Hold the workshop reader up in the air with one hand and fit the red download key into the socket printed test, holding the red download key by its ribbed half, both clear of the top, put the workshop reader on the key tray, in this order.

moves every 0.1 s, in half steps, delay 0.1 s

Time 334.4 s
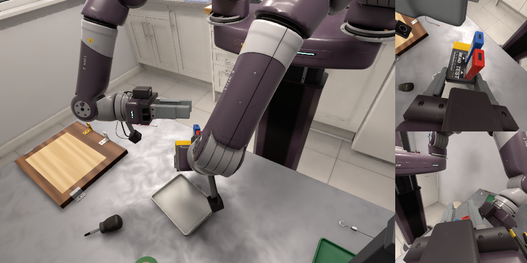C543 R489575352599509493496469405033e462516385 L487609340471576558596521521063e541515338

L496520450526450496500
L497522448528452495500
L498524449528456497500
L499534458522466499500
L500542471516476498500
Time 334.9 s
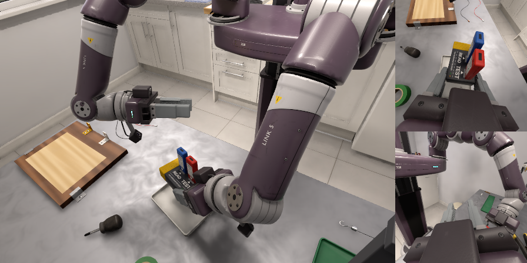C543 R489574352599508493496469405033e462516385 L485616326448564557577505564063e547528330

L500546485509488500500
R501498503 L500546496
L502538501499498502500
L503524503
L503512503
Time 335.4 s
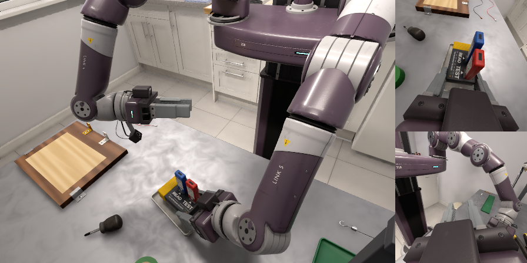C543 R489575352599508494496469405033e462516385 L485628322443560556569499572063e550545329

L501504503
L502500501
hold
hold
hold
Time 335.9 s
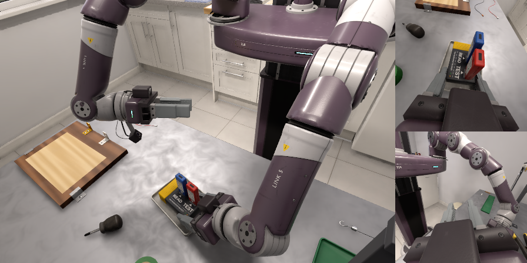C543 R489575352599508494496469405033e462516385 L485630322442560555569500572063e551548329

L503498503
L503500503
L504502502
L504496502
hold
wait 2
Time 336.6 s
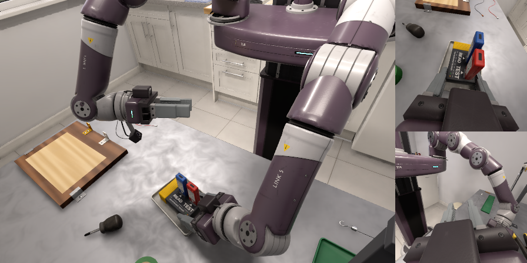C543 R489575352599508494496469405033e462516385 L485630322442560555569500572063e551547329

hold
hold
L502498501500500500510
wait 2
L503498503
L503496503
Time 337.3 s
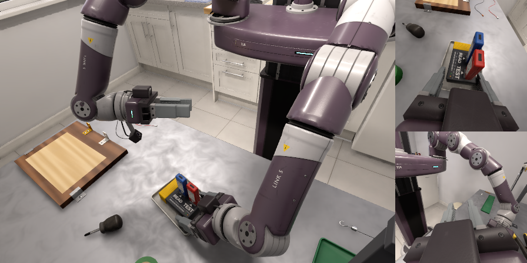C543 R489574352599508494496469405033e462516385 L485630322442560555569500572073e551548329

L504490500
L508482497
L511468496
L515450496
L518430499
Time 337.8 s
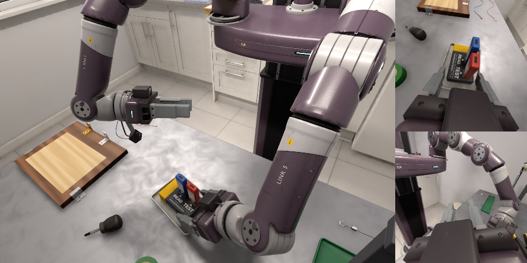C543 R489575352599508494496469405033e462516385 L486625321442560555569500573073e551543328

L520412504
L521400512
L519404513
L515428511
L510456507
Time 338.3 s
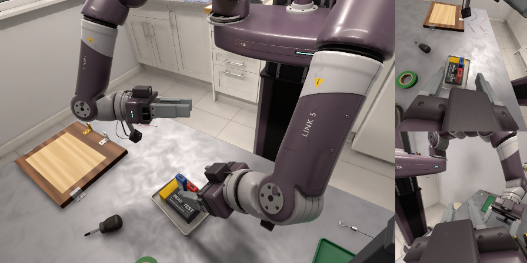C543 R489574352599508494496469405033e462516385 L490602322442560554568500573073e552517327

L505478502
hold
L501498503
hold
hold
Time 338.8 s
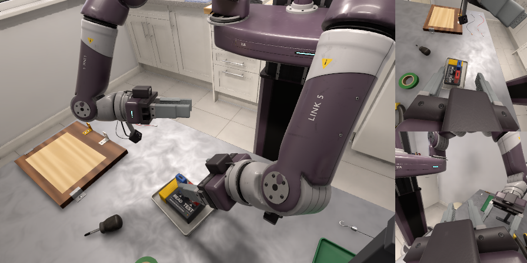C543 R489575352599508494496469405033e462516385 L491598323442560555569500572073e553512328

hold
hold
hold
hold
hold
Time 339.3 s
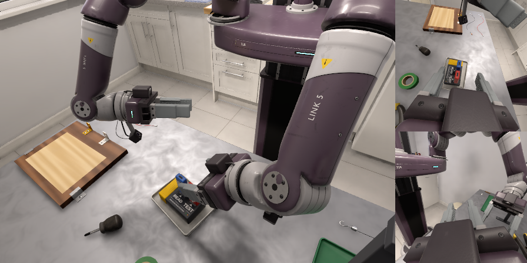C543 R489574352599508494496469405033e462516385 L491598323442560555569500572073e553512328

hold
hold
hold
hold
hold
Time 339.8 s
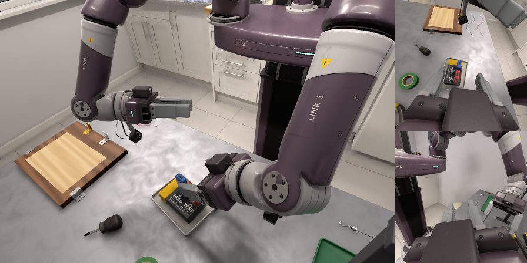C543 R489574352599508494496469405033e462516385 L491598323442560555569500572073e553512328

done
